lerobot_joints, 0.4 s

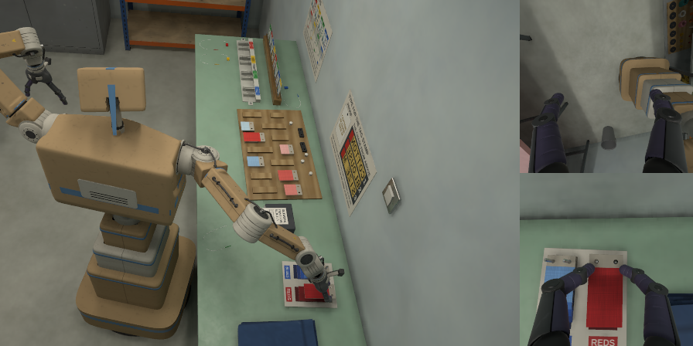R joints 78 142 -122 71 -24 14 -158, -176 -810 65, 9 -49 -87, -98 -19 0, 37, tips 0 -26 146, 0 28 147. L joints -9 132 18 124 -67 35 -128, 289 413 235, 0 0 -100, 0 -100 0, 126, tips 0 75 146, 0 -74 147. Torso joints 450. Base. Camera -859 -441 1528, 62 -2 -79, 16 -98 15
{"right_j1.pos": 77.7, "right_j2.pos": 142.5, "right_j3.pos": -121.8, "right_j4.pos": 71.3, "right_j5.pos": -23.8, "right_j6.pos": 13.7, "right_j7.pos": -157.9, "right_grip.pos": 29, "right_thumb_x.pos": 0.0, "right_thumb_y.pos": -25.9, "right_thumb_z.pos": 146.2, "right_index_x.pos": 0.0, "right_index_y.pos": 27.6, "right_index_z.pos": 146.8, "left_j1.pos": -8.8, "left_j2.pos": 131.8, "left_j3.pos": 18.5, "left_j4.pos": 123.8, "left_j5.pos": -67.1, "left_j6.pos": 35.1, "left_j7.pos": -127.8, "left_grip.pos": 100, "left_thumb_x.pos": 0.0, "left_thumb_y.pos": 74.5, "left_thumb_z.pos": 146.0, "left_index_x.pos": 0.0, "left_index_y.pos": -74.1, "left_index_z.pos": 146.5, "t1.pos": 449.9, "forward.pos": 0.0, "left.pos": 0.0, "turn_left.pos": 0.0}

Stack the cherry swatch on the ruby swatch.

{"right_j1.pos": 77.9, "right_j2.pos": 141.4, "right_j3.pos": -124.7, "right_j4.pos": 71.2, "right_j5.pos": -21.1, "right_j6.pos": 13.1, "right_j7.pos": -155.8, "right_grip.pos": 18, "right_thumb_x.pos": 0.0, "right_thumb_y.pos": 2.2, "right_thumb_z.pos": 134.2, "right_index_x.pos": 0.0, "right_index_y.pos": -14.2, "right_index_z.pos": 126.8, "left_j1.pos": -8.8, "left_j2.pos": 131.8, "left_j3.pos": 18.5, "left_j4.pos": 123.8, "left_j5.pos": -67.1, "left_j6.pos": 35.1, "left_j7.pos": -127.8, "left_grip.pos": 100, "left_thumb_x.pos": 0.0, "left_thumb_y.pos": 74.5, "left_thumb_z.pos": 146.0, "left_index_x.pos": 0.0, "left_index_y.pos": -74.1, "left_index_z.pos": 146.5, "t1.pos": 449.9, "forward.pos": 0.0, "left.pos": 0.0, "turn_left.pos": 0.0}
